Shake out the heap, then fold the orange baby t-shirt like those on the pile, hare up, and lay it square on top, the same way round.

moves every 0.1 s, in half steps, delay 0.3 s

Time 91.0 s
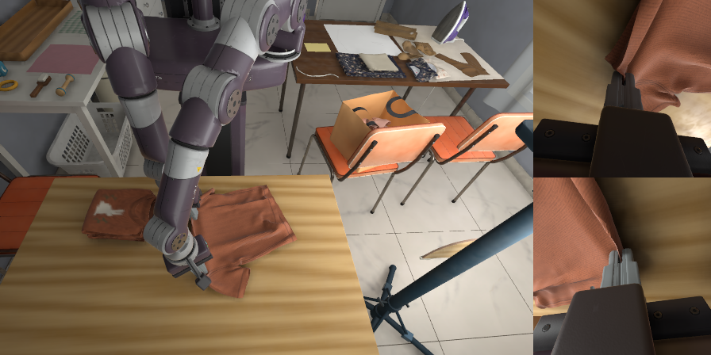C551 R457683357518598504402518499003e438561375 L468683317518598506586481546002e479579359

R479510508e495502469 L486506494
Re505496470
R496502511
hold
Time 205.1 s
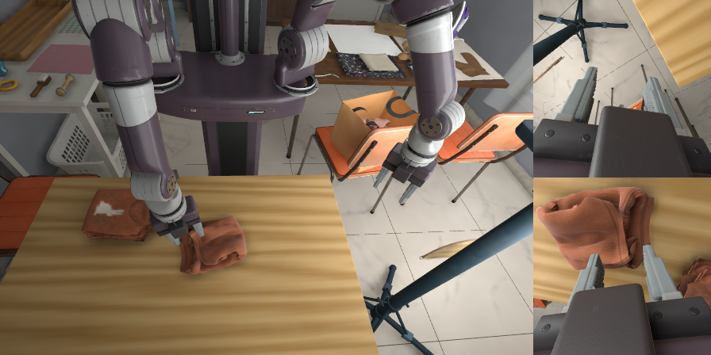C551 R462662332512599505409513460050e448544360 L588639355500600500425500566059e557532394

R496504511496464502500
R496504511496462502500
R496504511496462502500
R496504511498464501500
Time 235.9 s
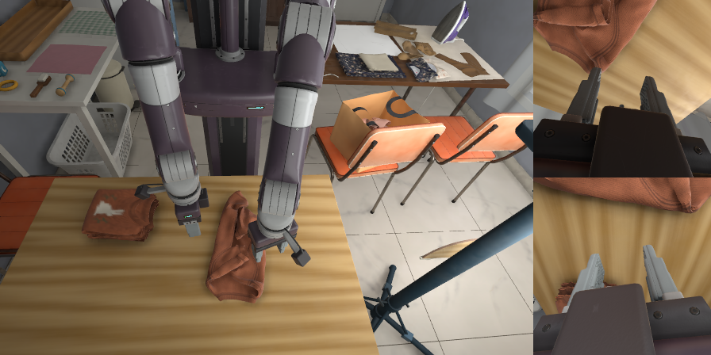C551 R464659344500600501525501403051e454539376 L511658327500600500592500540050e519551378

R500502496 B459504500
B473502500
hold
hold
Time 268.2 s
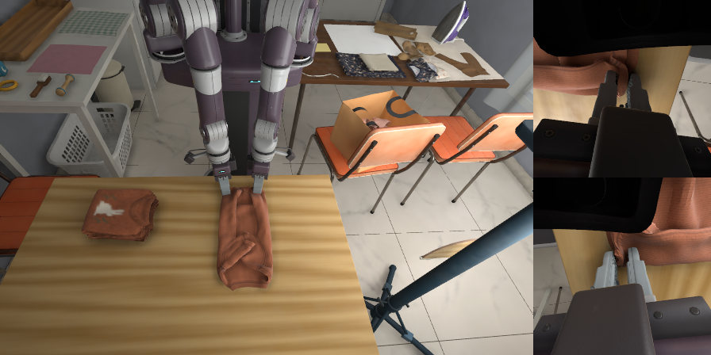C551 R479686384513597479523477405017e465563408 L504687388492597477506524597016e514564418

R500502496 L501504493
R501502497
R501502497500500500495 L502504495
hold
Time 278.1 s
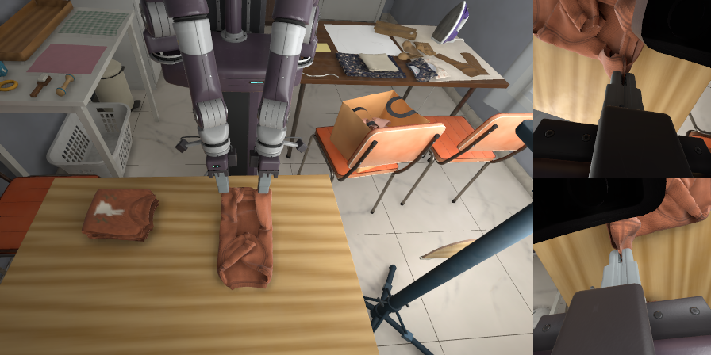C551 R481657364511597480506479402003e459541407 L507658366495597477492522597004e519545418

L502504490503500501500 B549500499
B551500499
B545500500
B535500500
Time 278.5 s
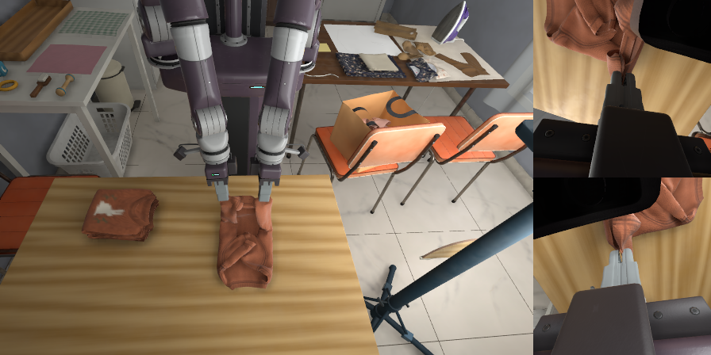C551 R482657351510597480506479402003e460541391 L508657353495597477492522597004e520546402

B519500500
hold
hold
hold
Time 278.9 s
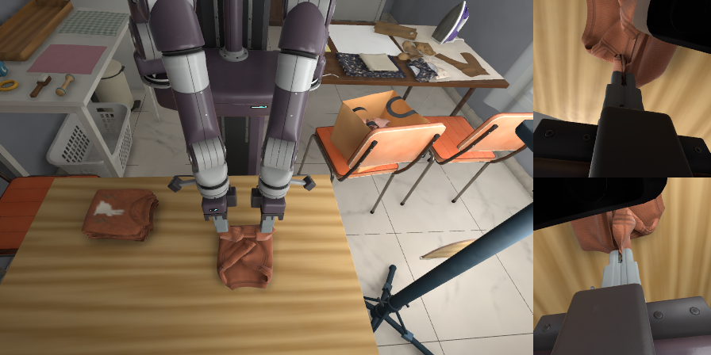C551 R483657332510598480506480402003e461541376 L509658334495598478492521597004e521545388

hold
hold
hold
hold
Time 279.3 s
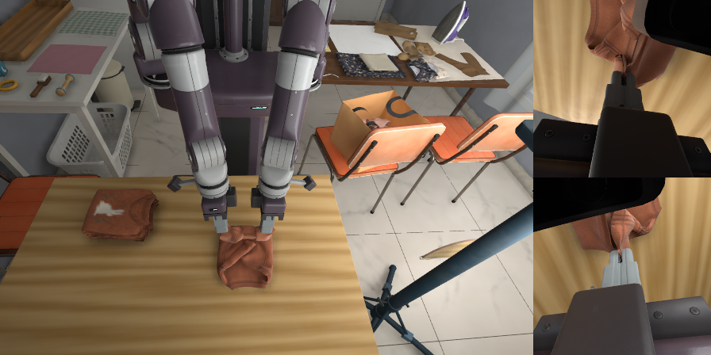C551 R483657334510597480506479402003e461541376 L509657335495597478492522597004e521545387

hold
hold
hold
R502506486505500502500 L502504486505500502500
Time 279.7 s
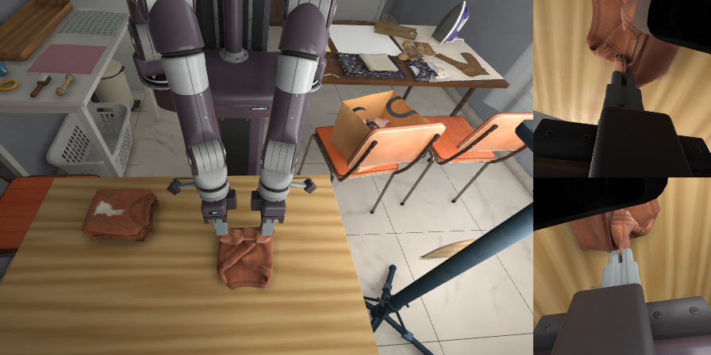C551 R483657333511597480506479402003e461541376 L509658334495597478492522597004e521545387

R503512474510500502500 L504510473511500504500
R503516467513500503500 L505514466513502504500
R504516469512500501500 L507516470513502503500
R504516473512500501500 L504516473512500501500
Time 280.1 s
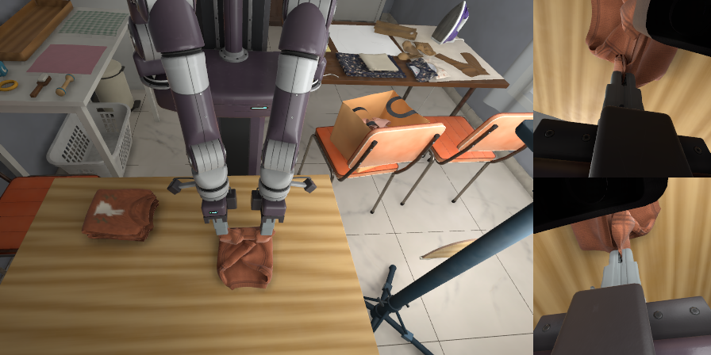C551 R483658331510598483506482402003e462544373 L509658333494598481492519598004e522548384

R503516476511500499500 L503516476512500501500
R503520479511500499500 L503518476510500502500
R503522479512500501500 L503522476511500504500
R503524479512500501500 L504524478513500503500
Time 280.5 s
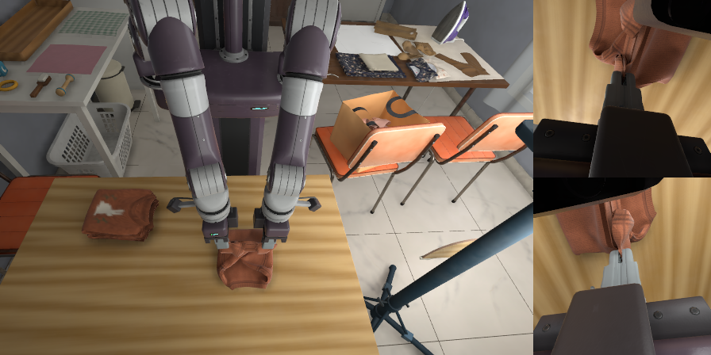C551 R484662324509599492506491401003e462551367 L510662326492599491493509599004e523554376

R503526479511500499500 L505524479510500502500
R503528483509500500500 L504524482509500500500
R503526487509500500500 L502524486509500500500
R502526490507500501500 L503524487507500501500
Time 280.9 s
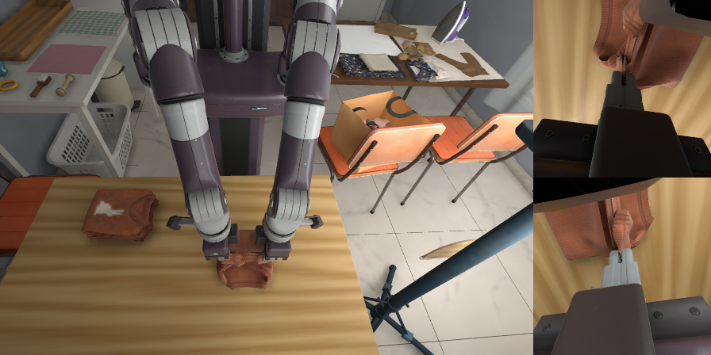C551 R485668319509600502507501400003e462559361 L511668319490600501493499600004e524562369

R500524491506500499500 L502522490505500502500
R501524493506500499500 L503522492507500501500
R499522494504500500500 L501520493
R500524496504500500500 L500520496504500500500
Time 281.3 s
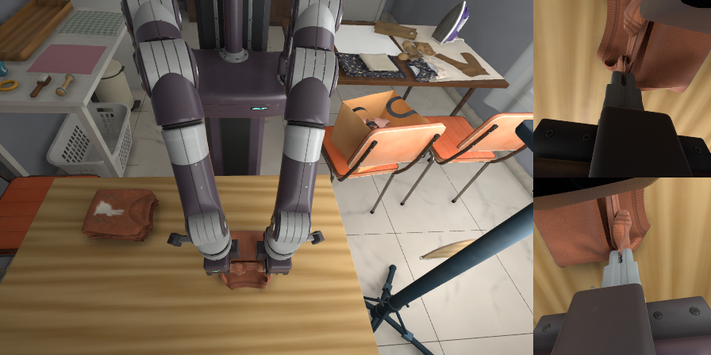C551 R486673316509599508507507400003e463568357 L512673317490599506493493600003e524571365

R500522500504500500500 L502518499504500500500e501522484
L503512501
R499502503
L499498503
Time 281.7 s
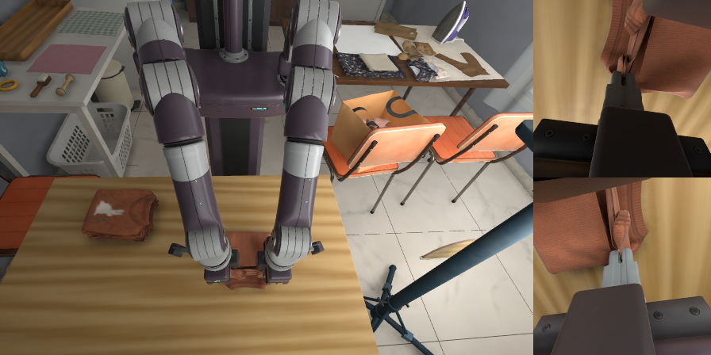C551 R486678314509599512507512401003e463575355 L512678315490599511493488599003e524577362

R499498503
hold
hold
R500498500500498500511 L500498500500502500511
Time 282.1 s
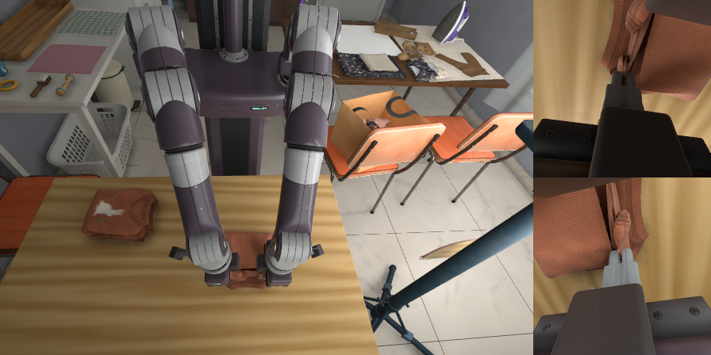C551 R486679314509599512507512401003e463576355 L512679315490599511493488599003e524577361

R499496498498498501521 L500496500500502500520
R499494498 L500494500497500499500
R500492500497500499505 L500492500496498500505
R499484503495502498500 L499484503496500500500
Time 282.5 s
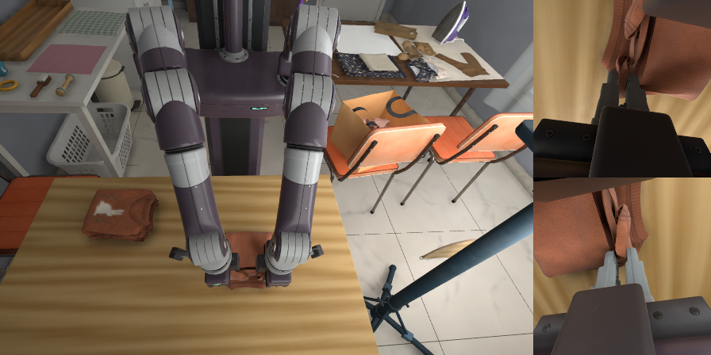C551 R486679314509599512508512401024e463576355 L512679315490599511494488599023e524577361

R498476505491502500504 L500476504493500499504
R498464505488500499500 L501466506488500499500
R496458506487500500503 L501460506486500498503
R497460508487500500500 L500460509486498498500
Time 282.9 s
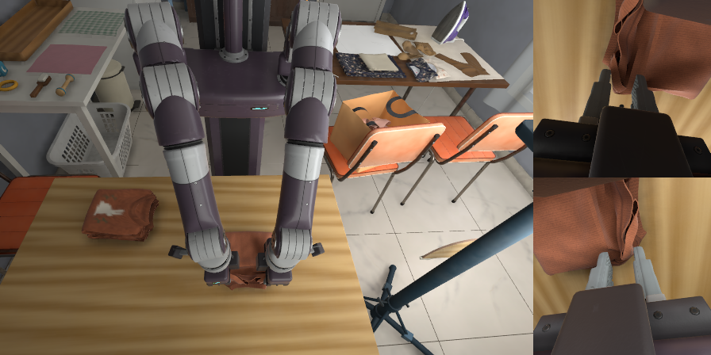C551 R486676314509599508507508401033e463571356 L512676314490599507494492599032e524573362

R496464511487500500504 L501464511486498498504
R497472515487502500500 L502472517488500499500
R496478522486502498503 L501478524488500499503
R493482535488500499500 L501482538487500497500
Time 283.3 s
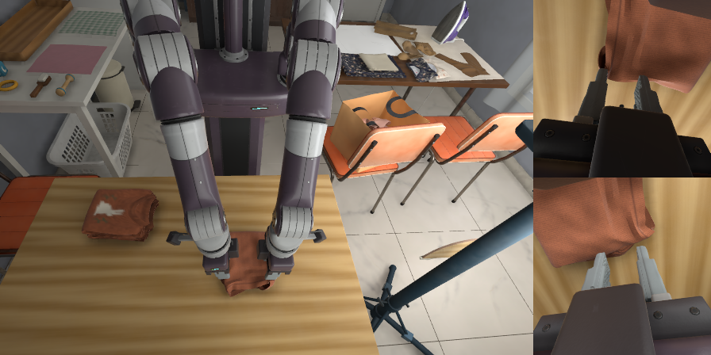C551 R485668316510599497507496400040e462561361 L513668316491599495493504600039e524562368

R492482547487500500503 L501484551486500498503
R491486556487500500500 L501488560486500498500
R491490561487500500500 L501492564487500497500
R492500551488494499500 L501502555489504496500
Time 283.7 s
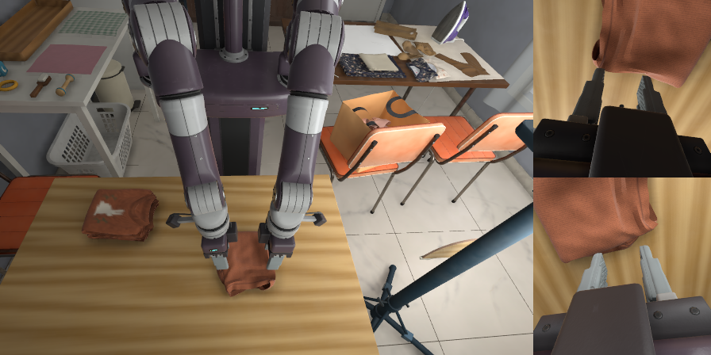C551 R484664323510598486506485401046e462552367 L513664325491598485493515599045e524554375

R492510542491486500500 L500510545491510496500e498492519
R492516542492482502500 L499516543491512496500e497496517
R490518547492482502503 L499520547491514496503
R490518550489482501500 L500520554491514496500
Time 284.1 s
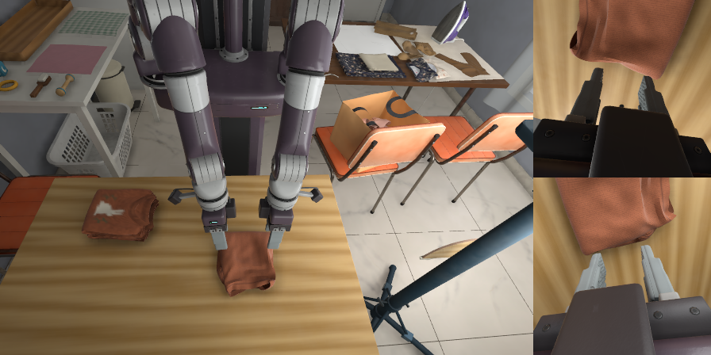C551 R483665333512597479511478403046e462547373 L513665335493597477496522597045e523549383

R491516549489482501500 L499516552491514496500
R495514543491482500500 L499514543491512496500
R496510531493482499500 L500510531493512495500
R497506517496488500500 L500506518
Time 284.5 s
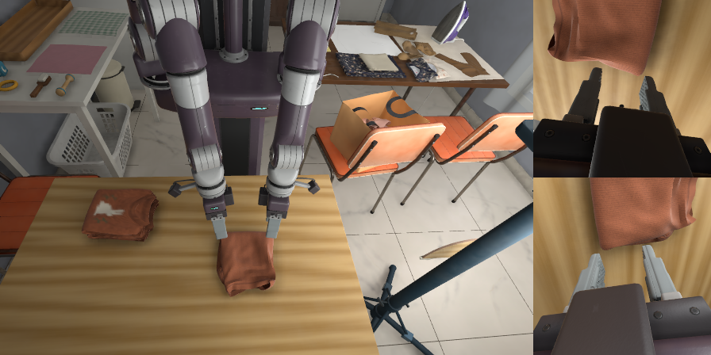C551 R481669343513596474524471407049e462549379 L514669345493596471507529595048e523552392

hold
hold
L498498501498500501500
L499498503
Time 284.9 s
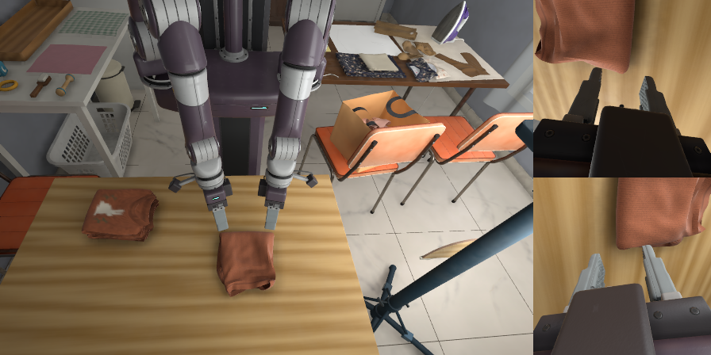C551 R480671347516595471532468411049e462550380 L514671349494595469513532594048e523553396

hold
hold
hold
hold
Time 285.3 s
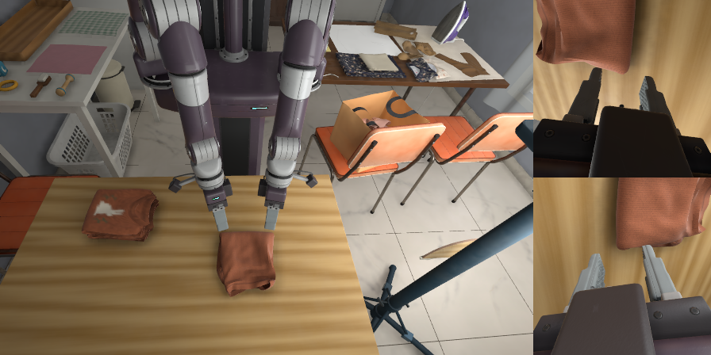C551 R480671347516595471531468411049e462550380 L514671349494594468513533594048e524553397

R501498502
hold
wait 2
R503506496499504498500 L500508496500498500500
R507516492499508498500 L500518491499496503500
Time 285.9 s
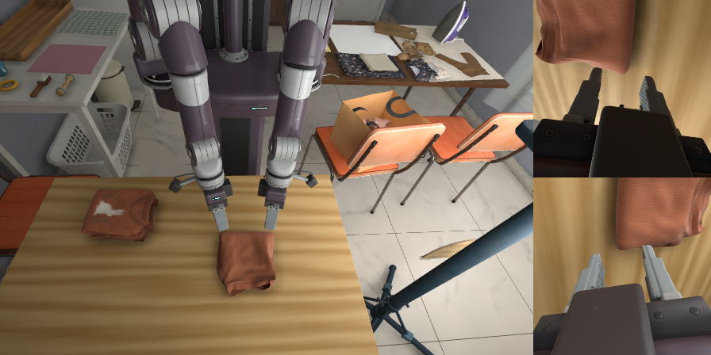C551 R480671347516595472531468411049e462550380 L514671349494594468513533594048e524553397

R508522489501508497500 L500524487499494503500e495518473
R510524488500508496500 L499524485497494504500e494516467
R506524490500510496500 L498526487497494504500
R505522493500508496500 L498526492
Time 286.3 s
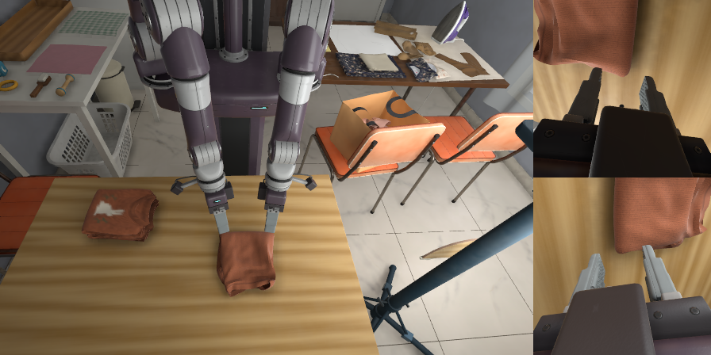C551 R482674345516594471527468409049e463553379 L514674347494594468510533594048e523556394

R503520496 L500524496498498501500e495518478
R501522497500502500500 L499522498
R499522498 L500520500
R499520498 L500520500e497514481
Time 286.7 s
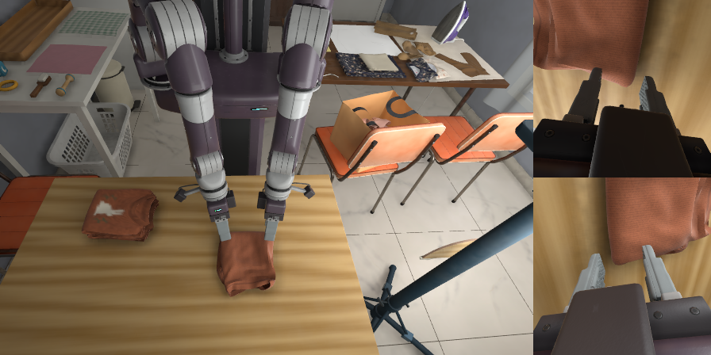C551 R483680343517594470521467408049e464559377 L513681345493594466506534594048e522561388

R498518501 L500516500
R500512500 L500512500
R499506503 L500506500
hold
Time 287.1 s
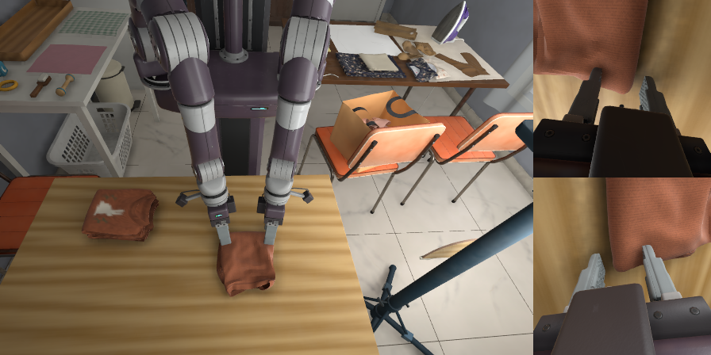C551 R483684342516594470521467408049e465563375 L513685344493594466506534594048e522564385

hold
R500506500506500504495 L499504498508500498495
R501510497510500506490 L498508496513500498490
R502506495504500503500 L500506496506500499500
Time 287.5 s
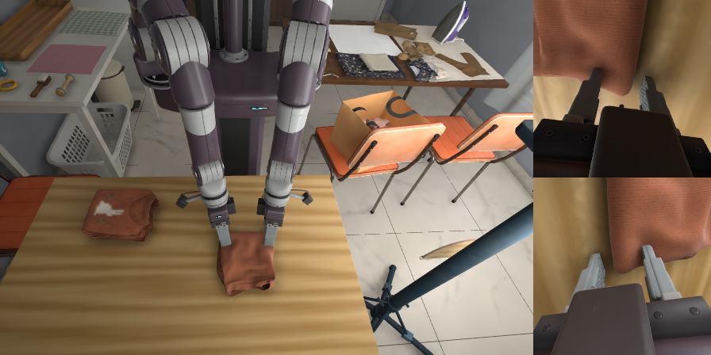C551 R483685342516594470521467408049e465564375 L514685344493594466506534594048e522565384

R502502495496500497494 L500502496496500500494
R503502492490500494500 L500502496489500501500
R502500495490500494495 L500500496489500501494
R501502493487500493500 L499500494487500502500e502506499
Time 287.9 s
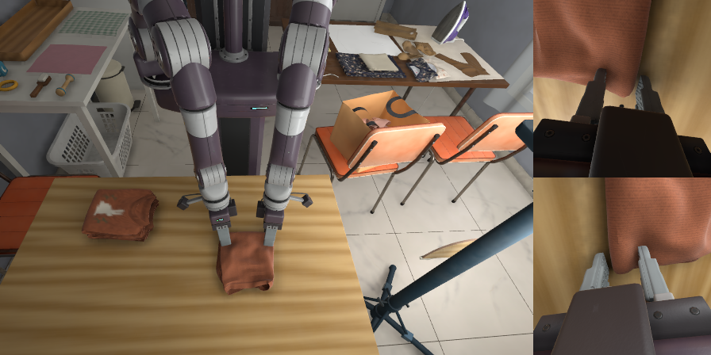C551 R483686342514595474522471407033e466564374 L513686343494595470507530595032e522566383

R500500496486500494493 L499498494486500503494
R501500493483500493500 L500500491482500505500e501506493
R499500494482500491495 L500500496479500504495
R499500494478500489500 L500500496475500504500e501514497
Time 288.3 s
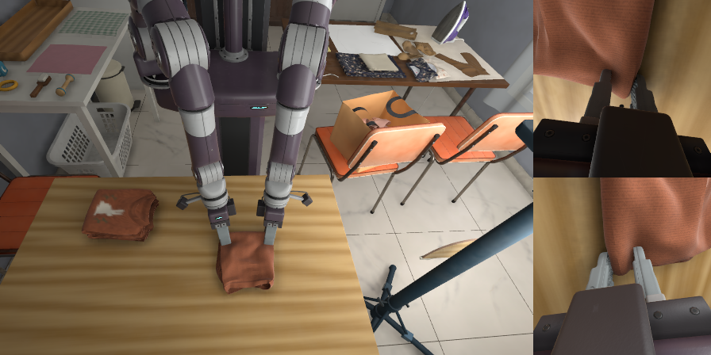C551 R483685341519592465520461410021e465565375 L513686342493592460506540591021e522566383

R501498497476500488494 L498498496475500504494e500518496
R500500496481500489500 L499500494479500504500
R500502496488500495495 L500502496487500502497e499514494
R500504496 L500504496494500501500
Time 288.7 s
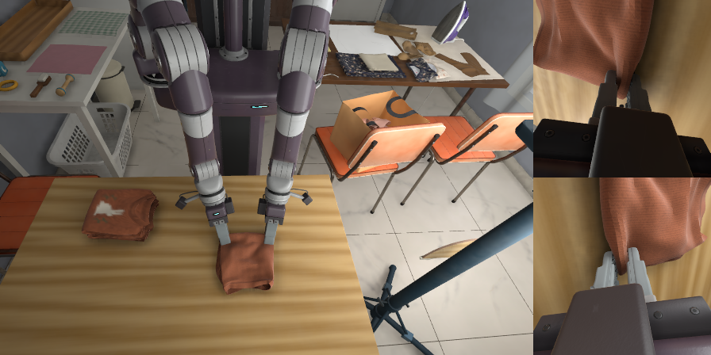C551 R484685340526583451516446417012e464569376 L513686341490583446504555583011e522569382

R501504497499500498495
R501504497500500500495 L500504496
R499506498 L500506496
hold
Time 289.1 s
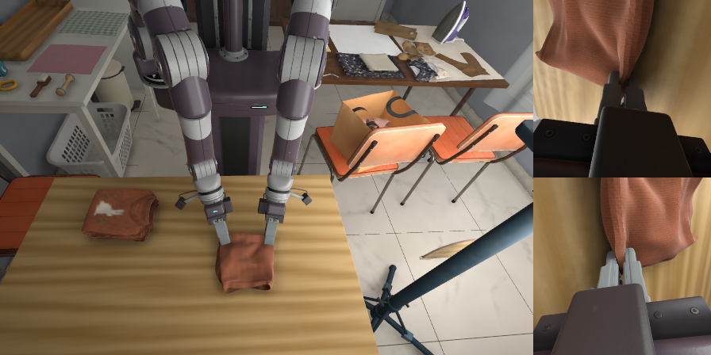C551 R484685339528581448515443419008e464571376 L513686341489581442504559581009e522571382

hold
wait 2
R500496500504500500500 L500494496
R499484498507502501500 L500484496504498500500
R499474498 L499474498
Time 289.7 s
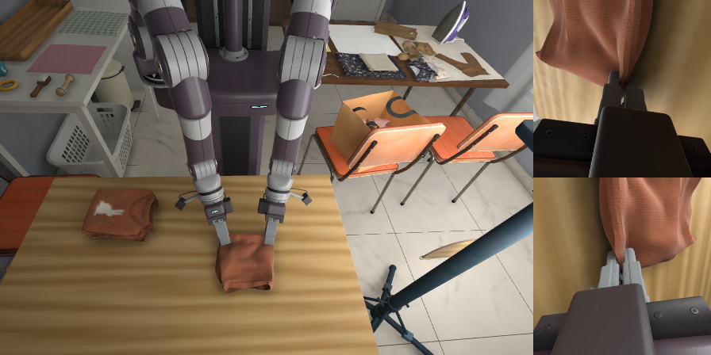C551 R484685338528580447515442420008e464571376 L513686341489581442504558581009e522571382

R500468500505504502500 L498466501504498500500
R499464503 L499462503504498500500
R499462503505502502500 L501462502506498499500
R499462498508502503500 L502462499509500500500
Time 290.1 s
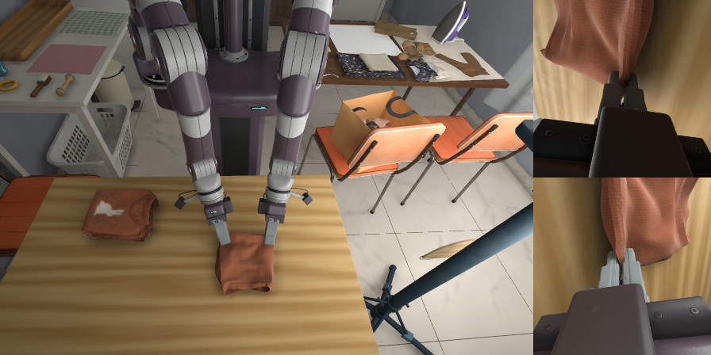C551 R484682338527582450514445418008e463565377 L513683340490582444503556582008e522565383

R500460496511504504500 L500460496511500499500
R501458493512504505500 L499456494513498498500
R501456493512504505500 L498456492513498498500
R500454491513504504500 L500454491513498498500
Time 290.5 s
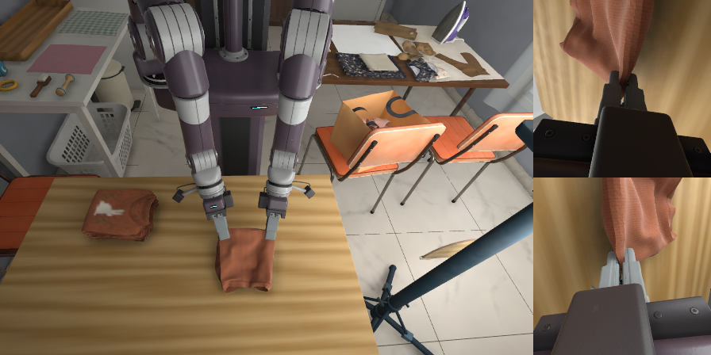C551 R484673337524586454513451414008e462556378 L513673339491586449502551586008e522556384

R500454491513504504500 L501454493513498500500
R500454491512504505500 L501452493513498500500
R500456496512502505500 L502454495513498498500
R502456499511502504500 L501454497513496498500
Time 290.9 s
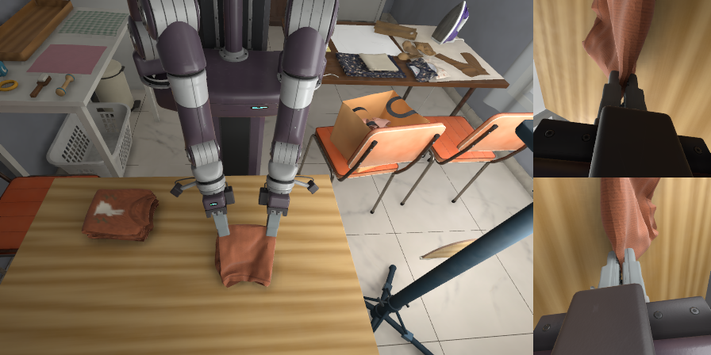C551 R484664336520590461513458410007e461547380 L513665338492590456502544590008e523547387

R501454502511502504500 L498454501513496498500
R499452503511502504500 L499454503511498499500
R499452503510502506500 L500452504511498499500
R500456504510502506500 L500454504511498499500
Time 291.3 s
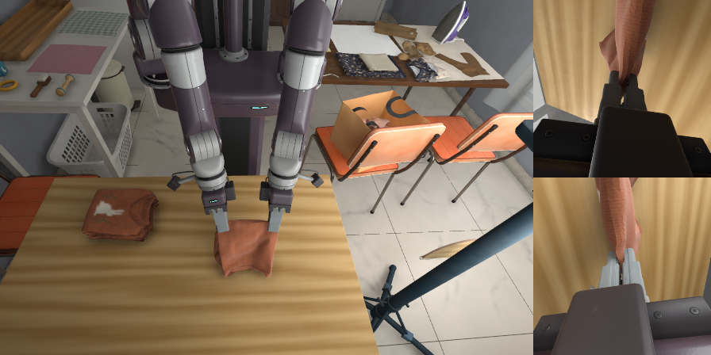C551 R484655335517593468512466407007e459539383 L514655337494593465500535594008e523539390

R500460504509504504500 L500458504511498499500
R500466504511504504500 L499466503511498499500
R502474504511502504500 L499474503511498499500
R501484502 L499484503
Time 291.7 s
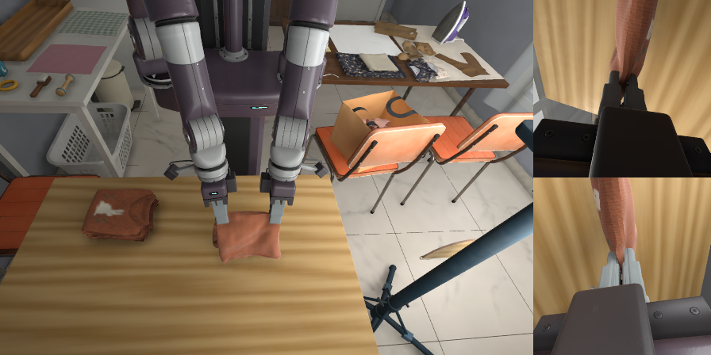C551 R484645335513596475512473404007e458533386 L514646337495596472499528596008e524533393

hold
hold
hold
hold
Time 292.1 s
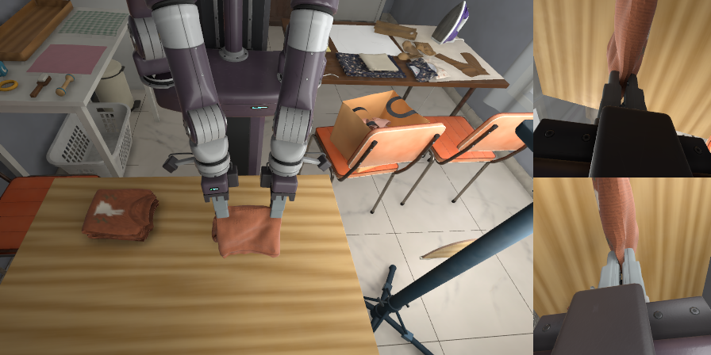C551 R484640336510597480511479403007e457531386 L514641337496597477498523597008e524531394

hold
hold
hold
hold
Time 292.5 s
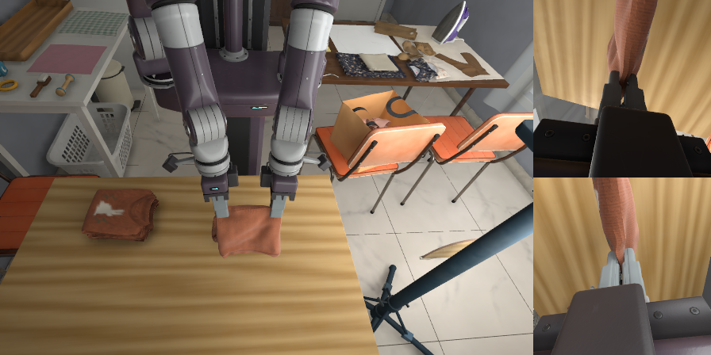C551 R484640336510597480511479403007e457531386 L514641338496597477498523597008e524531394

hold
hold
hold
hold
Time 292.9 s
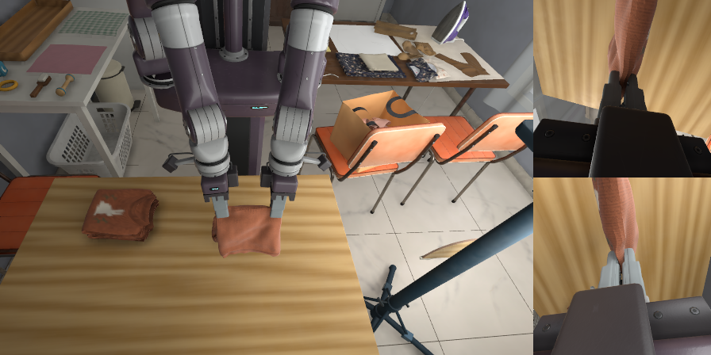C551 R484640336511597480511479403007e457531386 L514641338496597477498523597008e524531394

hold
hold
hold
R505496513503506501500 L504496507502506499500
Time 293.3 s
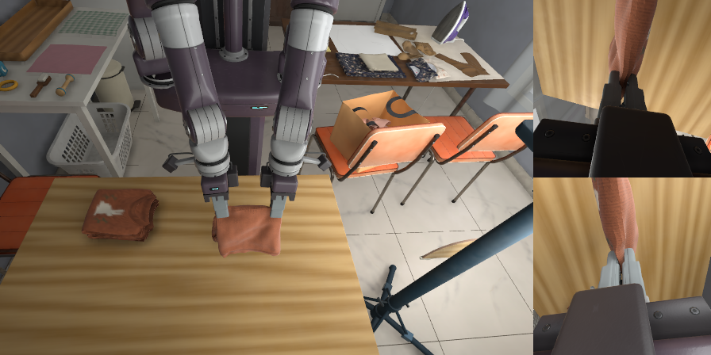C551 R484640336511597480511479403007e457531386 L514641338496597477498523597008e524531394

R509494527504512500500 L509494513504512500500
R515492535504516500500 L516492519504514500500
R518490540504520500500 L518490522504518500500
R518490545504522500500 L519490524504520500500
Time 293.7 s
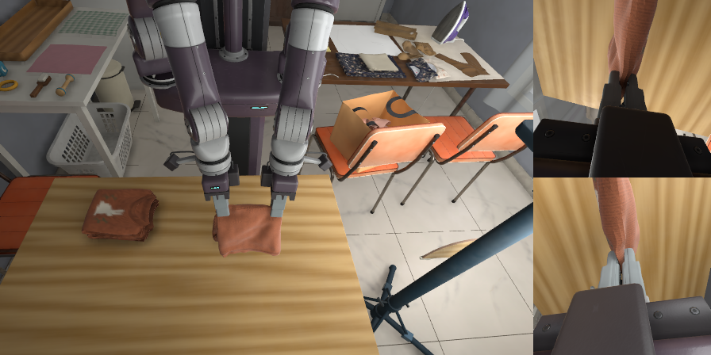C551 R485640338509598480507480402007e458530388 L515641338495598479502521598008e525530394

R520488548506522499500 L519490524505522502500
R524490551508524498500 L519488524507524501500
R525490550508524498500 L520488526506524499500
R525488553506526499500 L521488528506524499500
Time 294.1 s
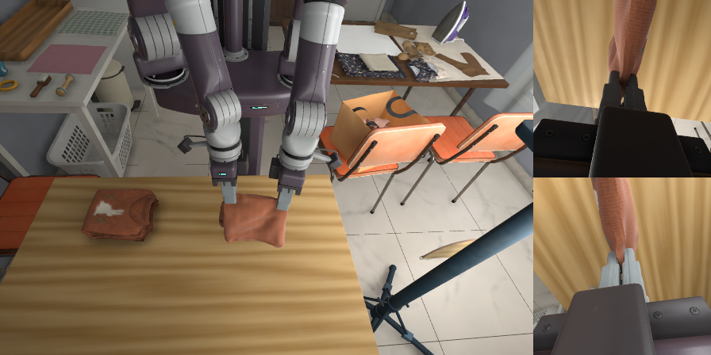C551 R489638347507598482492482402007e460528393 L519639343491598483516518597008e528528397

R526488556506526499500 L519488528506524499500
R528488555508526498500e505498515 L519486528506524499500e509484504
R529488553507526496500 L519488528508526498500
R528488551507524496500 L518490527507524496500
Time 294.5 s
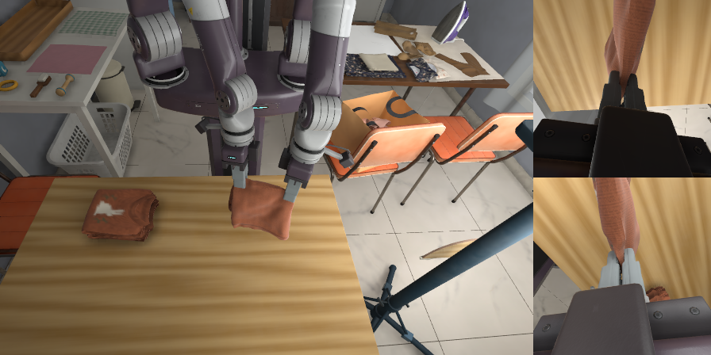C551 R495636359504599485471487405007e462526399 L524636349489599490535513593008e531527400

R527490549507524496500 L515490526505522497500
R526490543505522497500 L513488525505520497500
R524490539505520497500 L512490523505520497500
R520490535505518497500 L512492519504518498500
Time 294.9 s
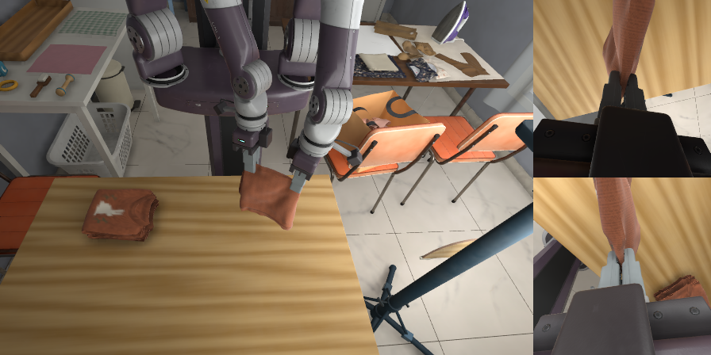C551 R501634368503599488456491411007e464524404 L527634354489599496550509586008e532524401

R516492528504514498500 L508492516504514498500
R509496518504508498500
L500498504
hold
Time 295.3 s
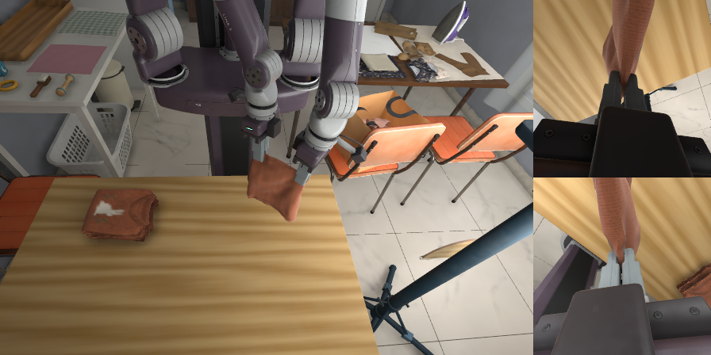C551 R506632376503599490444494417007e465524407 L530632358490599500561506579008e533523403

hold
hold
hold
R498498501497502499500 L498498501
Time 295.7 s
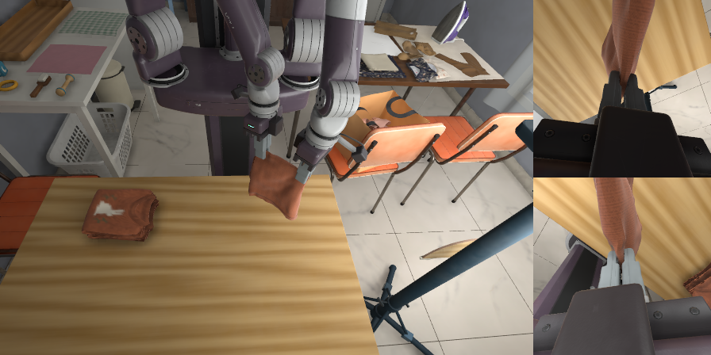C551 R506632376504600491444495417007e465524407 L530633358490600501561505579008e533523403

R496500502
R497500504500500500500
L498498501
hold
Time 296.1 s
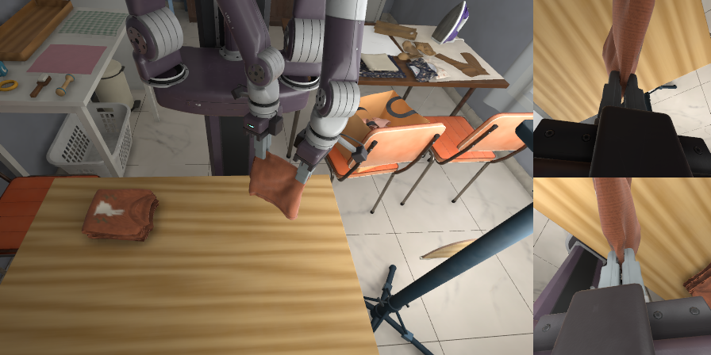C551 R506632376504599490444494418007e465523407 L530633358490600501561505579008e533523403

L498498501
B500500498
B501500490
B502499480
